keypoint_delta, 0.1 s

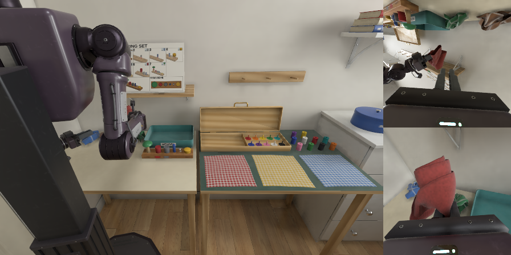R -387 477 978, -44 45 78, 89 8 45, 10. L -573 477 837, 60 0 80, -80 0 60, 9. Base. Camera 1482, -1 48 88, 100 2 0

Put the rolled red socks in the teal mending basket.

R510499504512503507505508498 L500500500496500502503500497 B500500500
